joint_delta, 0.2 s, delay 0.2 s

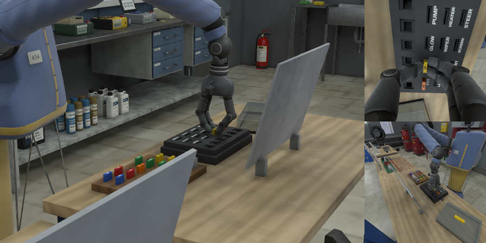R joints 116 16 -119 99 -65 23 6, 760 8 67, -4 1 -100, -97 25 4, 8, tips 0 -15 176, 15 15 177, -15 15 177. Torso joints 599. Base. Camera 1141 -1852 624, -25 93 -27, 97 26 1

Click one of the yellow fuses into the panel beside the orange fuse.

R508503505503494508500501t500501500i500501500m500501500 B500500500
